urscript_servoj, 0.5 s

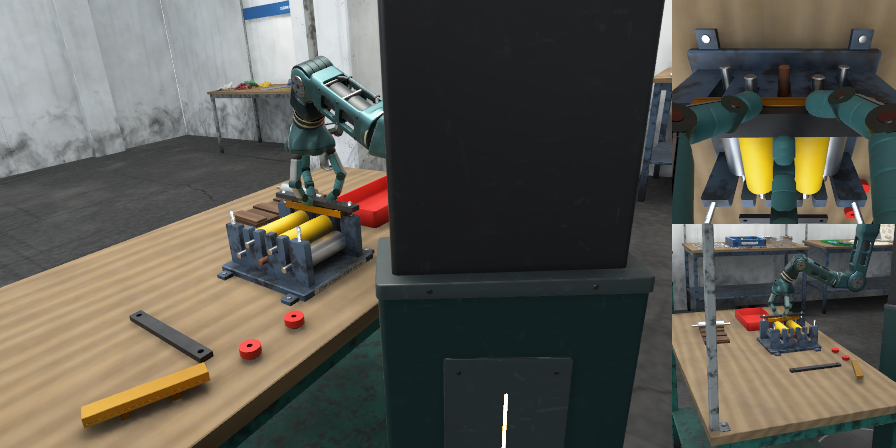R joints -47 3 113 -14 -79 -160, 350 255 121, 0 0 -100, -90 -44 0, 33, tips 0 -27 151, 24 14 152, -17 10 150. Torso joints 823. Base. Camera -551 96 411, 92 13 -36, 10 -99 -9
servoj([-0.8269, 0.0559, 1.9716, -0.2415, -1.3702, -2.8000])
rq_move(198)
set_thumb([0.000, -0.027, 0.151])
set_index([0.024, 0.014, 0.152])
set_middle([-0.017, 0.010, 0.150])
set_torso([0.823])
set_base([0.000, 0.000, 0.0000])

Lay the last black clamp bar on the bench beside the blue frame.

servoj([-0.8284, 0.0942, 2.0461, -0.2401, -1.4879, -2.8290])
rq_move(223)
set_thumb([0.000, -0.020, 0.149])
set_index([0.016, 0.009, 0.149])
set_middle([0.001, 0.000, 0.140])
set_base([0.000, 0.000, -0.0003])
